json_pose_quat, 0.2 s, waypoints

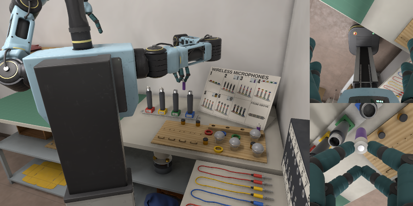R 492 -437 1033, -1 1 -100, -94 -34 0, 12, tips 18 -15 130, 19 14 130, -19 6 128, -19 -6 128. L 483 38 1338, 0 0 -100, 0 -100 0, 112, tips 19 66 131, 19 -66 131, -19 -66 131, -19 66 131. Base. Camera -713 -133 1441, 91 -11 -40, -14 -99 -6
{"right": {"position": [0.492, -0.437, 1.033], "rotation": [0.001, -0.820, 0.572, 0.005], "gripper": 0.012, "thumb": [0.018, -0.015, 0.130], "index": [0.019, 0.014, 0.130], "middle": [-0.019, 0.006, 0.128], "ring": [-0.019, -0.006, 0.128]}, "left": {"position": [0.483, 0.038, 1.338], "rotation": [0.001, -1.000, 0.000, 0.000], "gripper": 0.112, "thumb": [0.019, 0.066, 0.131], "index": [0.019, -0.066, 0.131], "middle": [-0.019, -0.066, 0.131], "ring": [-0.019, 0.066, 0.131]}, "base": [0.000, 0.000, 0.000]}

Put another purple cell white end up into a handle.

{"right": {"position": [0.535, -0.395, 1.031], "rotation": [0.001, -0.823, 0.568, 0.000], "gripper": 0.000, "thumb": [0.018, -0.005, 0.127], "index": [0.019, -0.002, 0.124], "middle": [-0.019, -0.003, 0.124], "ring": [-0.019, 0.003, 0.124]}, "left": {"position": [0.482, 0.038, 1.339], "rotation": [0.000, -1.000, 0.000, 0.000]}, "base": [0.001, 0.000, 0.000]}
